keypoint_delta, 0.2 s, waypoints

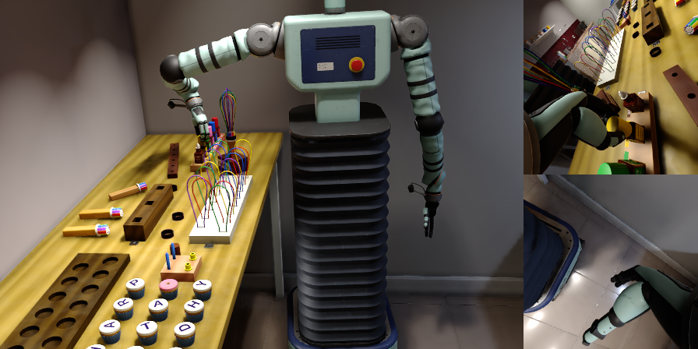R 556 1034 1916, -27 70 -66, 30 72 63, 81, tips 13 -10 103, 18 89 104, 3 90 105. L -268 668 2064, 1 100 1, -55 0 83, 18, tips 13 -23 104, 20 -55 105, 5 -53 105. Base. Camera 1588, -2 37 93, 100 6 0

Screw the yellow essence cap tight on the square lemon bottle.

R500500500500500499500500500t500500500i500500500m500500500 L501501500517499492480499508t501488497i499507498m500504499 B500500500
